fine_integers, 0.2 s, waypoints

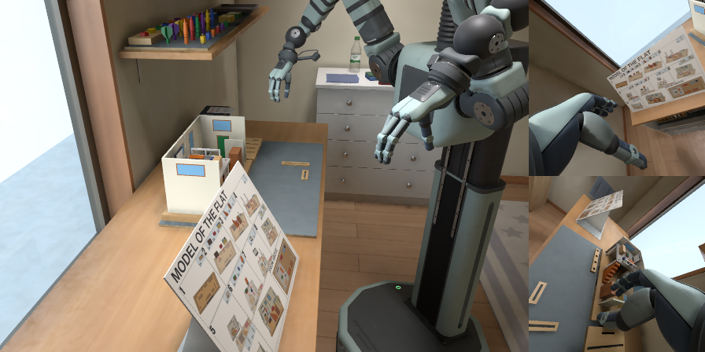R 350 -400 1030, -1 0 -100, 85 52 0, 40, tips 13 13 105, 20 66 105, 5 66 105, -9 34 55. L 434 357 1160, 0 0 -100, -100 0 0, 81, tips 13 10 103, 18 -89 104, 3 -89 105, -11 -90 102. Base. Camera 882 907 1458, -30 -84 -46, -94 34 -1
34992,-39966,102995,-15353,-27328,23,4031,1282,1290,10479,2017,6580,10509,530,6583,10526,-865,3392,5510,43385,35677,116018,22205,-22208,-25,8060,1262,1028,10332,1774,-8899,10427,335,-8948,10526,-1055,-9014,10208,0,0,0

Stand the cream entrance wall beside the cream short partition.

done
